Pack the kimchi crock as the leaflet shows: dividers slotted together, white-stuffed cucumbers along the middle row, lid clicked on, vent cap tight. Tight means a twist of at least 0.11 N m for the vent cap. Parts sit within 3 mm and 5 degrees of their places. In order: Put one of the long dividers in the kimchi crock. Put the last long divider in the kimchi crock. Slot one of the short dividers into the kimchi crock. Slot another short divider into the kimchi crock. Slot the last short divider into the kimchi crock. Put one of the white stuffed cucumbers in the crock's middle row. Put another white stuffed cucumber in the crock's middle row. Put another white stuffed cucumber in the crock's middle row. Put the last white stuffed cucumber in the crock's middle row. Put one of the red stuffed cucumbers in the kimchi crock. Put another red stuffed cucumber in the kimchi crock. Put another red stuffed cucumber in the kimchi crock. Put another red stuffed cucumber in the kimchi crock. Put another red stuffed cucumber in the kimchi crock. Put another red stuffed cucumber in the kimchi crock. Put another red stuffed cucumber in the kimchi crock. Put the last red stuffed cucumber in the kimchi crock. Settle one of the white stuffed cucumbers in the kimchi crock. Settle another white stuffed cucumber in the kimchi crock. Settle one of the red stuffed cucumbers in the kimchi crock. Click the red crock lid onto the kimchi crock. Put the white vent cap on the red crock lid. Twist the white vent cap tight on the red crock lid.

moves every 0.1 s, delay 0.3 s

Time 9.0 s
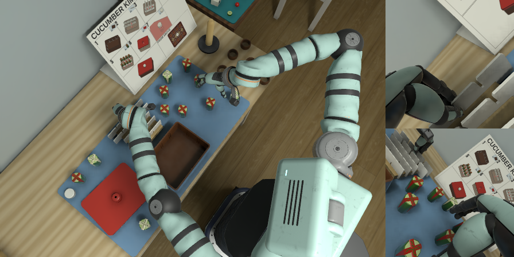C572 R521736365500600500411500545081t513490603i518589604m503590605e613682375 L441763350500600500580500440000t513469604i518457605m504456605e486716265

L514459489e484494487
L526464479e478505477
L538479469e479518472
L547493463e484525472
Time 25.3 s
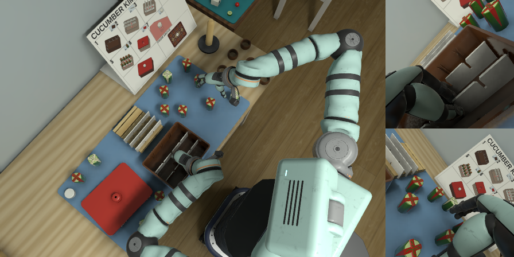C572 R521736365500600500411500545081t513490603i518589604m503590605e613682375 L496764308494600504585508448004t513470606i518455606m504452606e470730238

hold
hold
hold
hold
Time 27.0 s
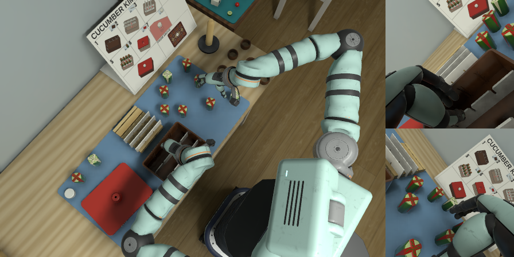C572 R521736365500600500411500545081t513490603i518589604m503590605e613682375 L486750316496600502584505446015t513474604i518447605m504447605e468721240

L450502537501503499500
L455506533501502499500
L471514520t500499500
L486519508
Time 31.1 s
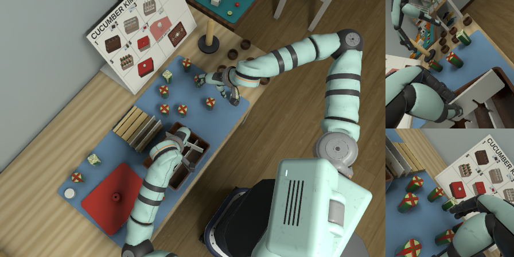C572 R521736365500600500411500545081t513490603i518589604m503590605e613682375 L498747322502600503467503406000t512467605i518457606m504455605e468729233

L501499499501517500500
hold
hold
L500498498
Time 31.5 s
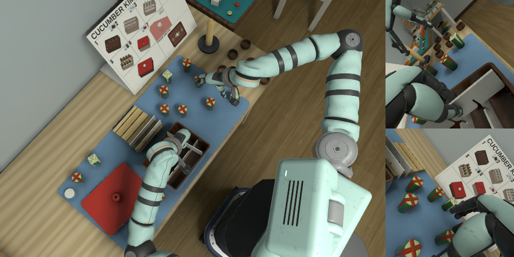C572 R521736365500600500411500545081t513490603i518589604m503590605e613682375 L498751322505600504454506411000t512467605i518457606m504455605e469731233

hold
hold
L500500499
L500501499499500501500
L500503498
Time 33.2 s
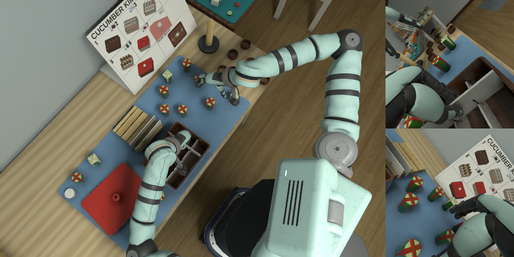C572 R521736365500600500411500545081t513490603i518589604m503590605e613682375 L498755322504600504449505414000t512468605i518458605m504455605e470733233

L500512498499500501500
L500508498
L500504498
hold
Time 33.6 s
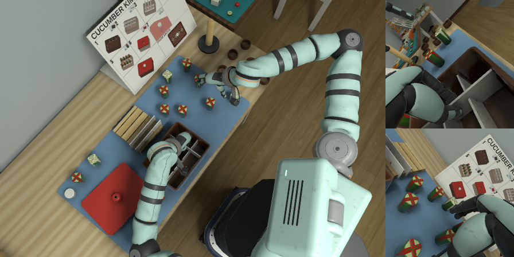C572 R521736366500600500411500545081t513490603i518589604m503590605e613682375 L498762322503600502450503414000t512468605i518458605m504455605e471736233

hold
Lt502492497i499503499m500502499
Lt501497499i500501500m500501500
L500498498t500501500i500499500m500499500
Li500499500m500499500
Lt500502500i500498500m500498499
Lt500503500i500497501m500497500
Lt500506500i500492500m500494500
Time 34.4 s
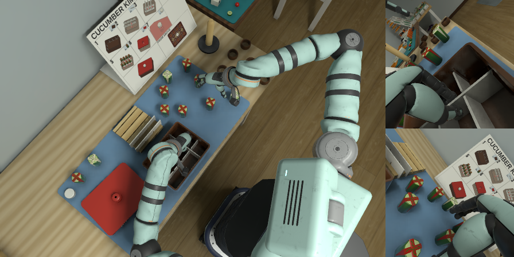C572 R521736365500600500411500545081t513490603i518589604m503590605e613682375 L498764322502600502450503413000t512468605i518457606m504454606e472737232

Li500488500
Lt500503500i500490499
Li500495499
Li500500499
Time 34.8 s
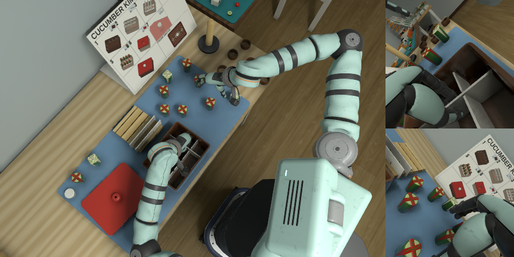C572 R521736365500600500411500545081t513490603i518589604m503590605e613682375 L498764322502600502450503413008t512473605i518453606m504450605e472737232

hold
Li500501500
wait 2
L501495499
L501490499
L500480499
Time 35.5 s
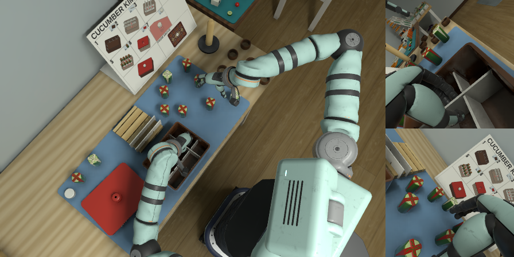C572 R521736365500600500411500545081t513490603i518589604m503590605e613682375 L498764322502600502450503413015t512475605i518447605m504448605e472737232

L498470499500497500500
L486469504500480500500e493484502
L473475509499463500500e493484502
L464486513499455500500e495486504
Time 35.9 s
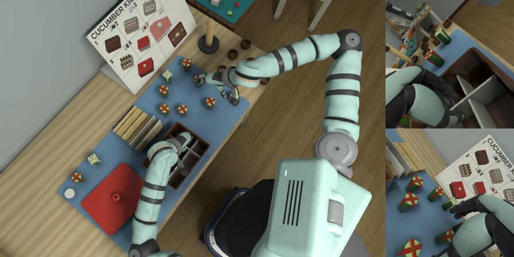C572 R521736365500600500411500545081t513490603i518589604m503590605e613682375 L498759322503600502450503413015t512475605i518447605m504448605e471735233

L457496515499452501500e499490508
L455500515499451501500
L455501516500452501500
L453502517500453502500
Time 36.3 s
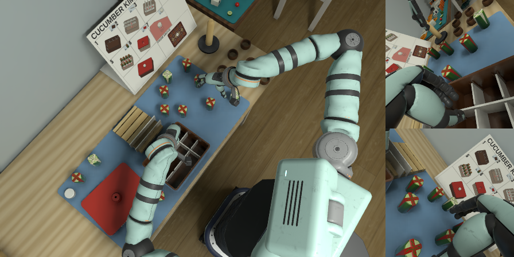C572 R521736365500600500411500545081t513490603i518589604m503590605e613682375 L488750326502600501494501400015t512475605i518447605m504448605e467727234

L453505516499456502500
L468514511500471502500
L484520504500488502500
L494513500
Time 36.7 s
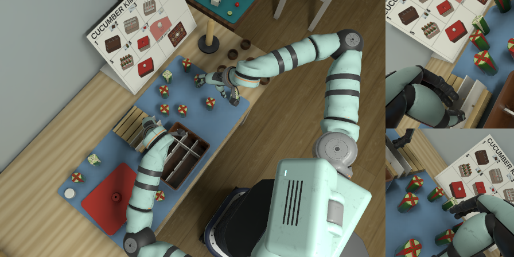C572 R521736365500600500411500545081t513490603i518589604m503590605e613682375 L467751333501600500562499421015t512475605i518447605m504448605e470723242

L499504498501499501500
hold
hold
L500509499t500496500i500502500m500503500
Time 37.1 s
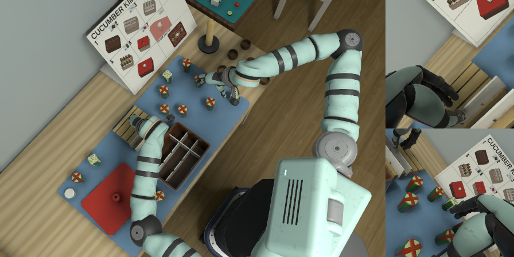C572 R521736366500600500411500545081t513490603i518589604m503590605e613682375 L458757337500600499580499440015t512475605i518447605m504448605e473723248

L500519499t500494500i500504500m500505500
L500515499i500504500m500505500
L500507498t500494500i500505500m500505500
Lt500495500i500505500m500505500
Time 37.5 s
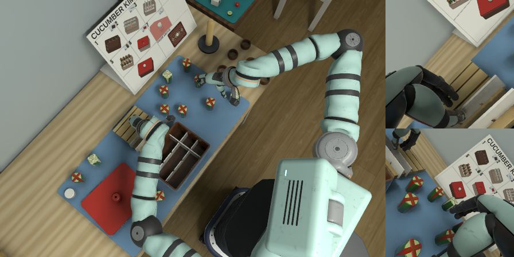C572 R521736365500600500411500545081t513490603i518589604m503590605e614682375 L458759337500600500581500441014t512474605i518447605m504448605e473724248

Lt500495500i500505500m500505500
Lt500500499i500505500m500503500
L500497499t501496499i499501500m500502499
L500490499t501491497i499503498m500502498
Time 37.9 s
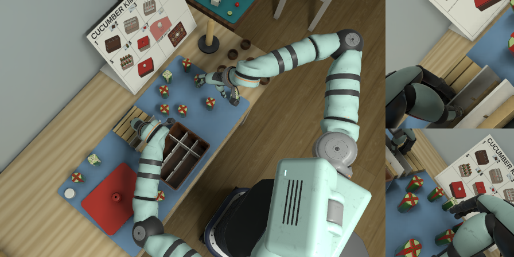C572 R521736365500600500411500545081t513490603i518589604m503590605e613682375 L458764337500600500580500441002t512468605i518453605m504454606e474727247

L501481499t501488496i499503498m500503498
L501473498i500504498
L502466498500502500500i500505498m500504498
L506460494500513500500t501491497i500506498
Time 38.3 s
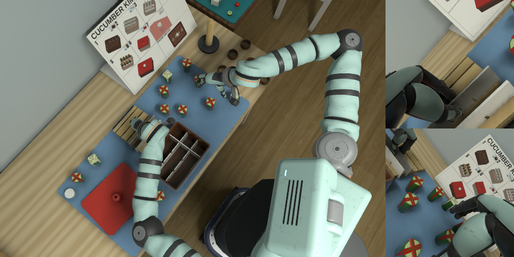C572 R521736365500600500411500545081t513490603i518589604m503590605e613682375 L458763337500600500580500441000t513468605i518455606m504455606e474726248

L512460489500525500500
L523474481500535500500
L533491474499541499500
L537500471499544499500
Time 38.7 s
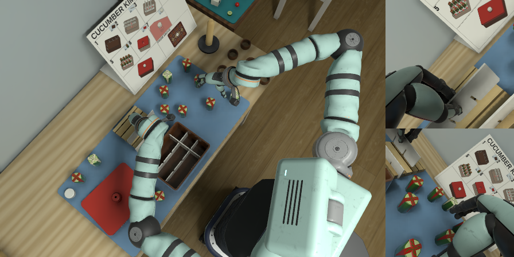C572 R521736365500600500411500545081t513490603i518589604m503590605e613682375 L459751337500600500578500437000t513466604i518454605m503455606e471720247

L538502471500544499500
L539502470500543499500
L539502470499541499500
L533502475499531499500
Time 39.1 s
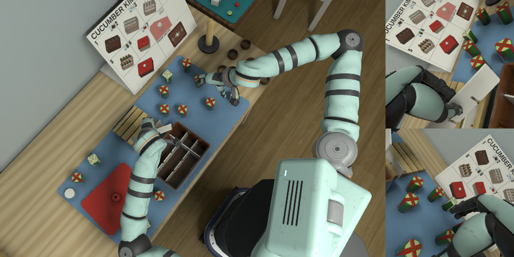C572 R521736365500600500411500545081t513490603i518589604m503590605e614682375 L472743327499600500526500404000t513466605i518455605m503455606e466722235

L524501482499520499500
L513500490499510499500
hold
L501500498t500491497
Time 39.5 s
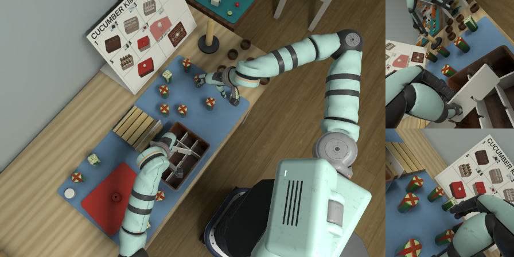C572 R521736365500600500411500545081t513490603i518589604m503590605e614682375 L488744315499600501470500405000t513466605i518455605m503455606e465727227

L501499498500500499500
L500500498501500499500
L499505498505500497500
L499511497508500494500
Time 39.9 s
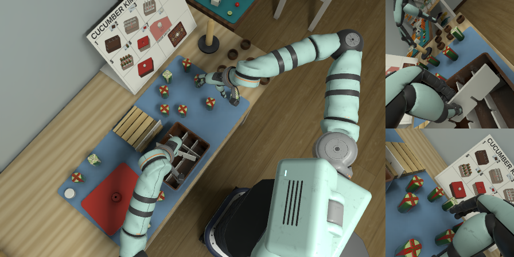C572 R521736365500600500411500545081t513490603i518589604m503590605e613682375 L491745313500600500462500408000t513466605i518455605m503455606e465727226

L500512496506500495500
L500510498502503499500
L500506499500516500500
L500502500500527500500
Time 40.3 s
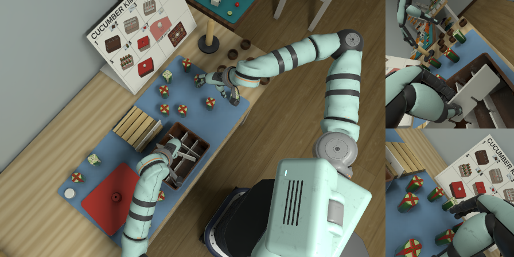C572 R521736365500600500411500545081t513490603i518589604m503590605e613682375 L491747312503600505462506408000t512466605i518455605m503455606e466732222

L500498500501520500500
hold
L501498498500501500500
hold
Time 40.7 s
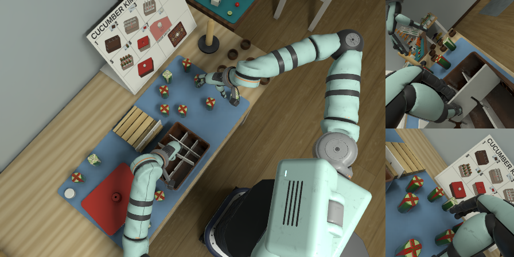C572 R521736365500600500411500545081t513490603i518589604m503590605e613682375 L491751312508599507443510419000t512466605i518455605m503455606e467734223

L500499499
L500500499
L501501499
L501503499e504506502
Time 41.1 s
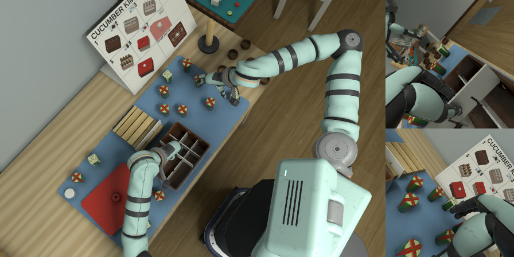C572 R521736365500600500411500545081t513490603i518589604m503590605e613682375 L491751312508599507438510422000t512466605i518455605m503455606e467734224

L501505499
L501506498
L501506498
hold
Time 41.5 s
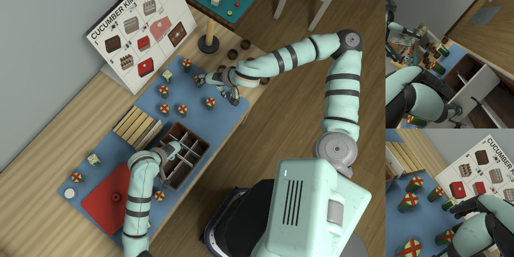C572 R521736365500600500411500545081t513490603i518589604m503590605e613682375 L491752312508599507438510422000t512466605i518455605m503455606e468735224

hold
hold
L500506499
L500513499
